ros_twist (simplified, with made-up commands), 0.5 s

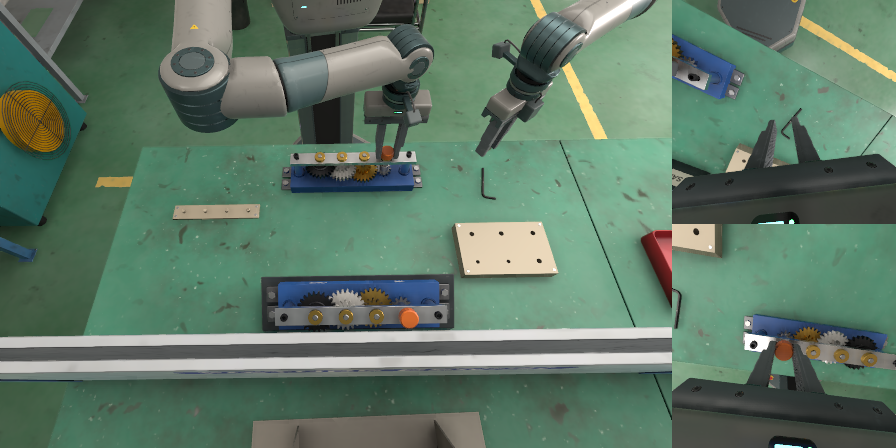R 460 77 108, 0 0 -100, -16 -99 0, 31. L 500 308 126, 0 0 -100, -43 90 0, 28. Base. Camera 933 -126 736, -44 7 -90, 18 98 -1

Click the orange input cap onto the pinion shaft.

right_twist: {linear: {x: 0.000, y: 0.000, z: 0.013}, angular: {x: 0.00, y: 0.00, z: 0.00}}
right_gripper: {position: 0.047}
left_twist: {linear: {x: 0.000, y: 0.000, z: 0.000}, angular: {x: 0.00, y: 0.00, z: 0.00}}
left_gripper: {position: 0.028}
cmd_vel: {linear: {x: 0.000, y: 0.000}, angular: {z: 0.000}}
